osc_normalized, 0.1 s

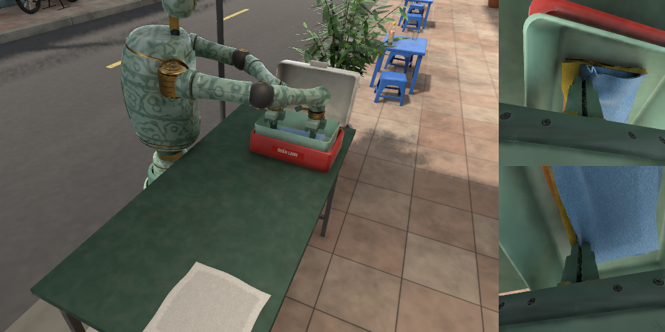R 628 -223 94, 0 2 -100, 54 84 2, 3. L 478 -128 91, 1 1 -100, 55 84 1, 3. Base. Camera 175 -1409 854, 12 80 -59, 99 -14 2

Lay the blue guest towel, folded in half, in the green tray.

[0.000, 0.000, 0.000, 0.000, 0.000, 0.000, 0.56, 0.000, 0.000, 0.000, 0.000, 0.000, 0.000, 0.56, 0.000, 0.000, 0.000]
